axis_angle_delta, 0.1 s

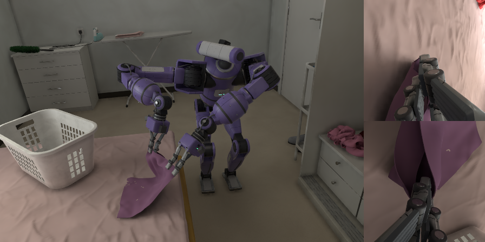R 485 -442 654, 16 -33 -93, 45 -82 37, 0. L 674 -343 656, 34 -70 -63, 33 -54 77, 3. Camera 1687 -349 1375, -90 5 -43, 9 99 -7

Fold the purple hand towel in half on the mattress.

right position: 1.3 -2.3 2.7; rotation: 0.57 0.24 0.79 6.8
left position: 0.4 -0.6 2.8; rotation: 0.47 0.43 0.77 5.2; gripper: 0.0
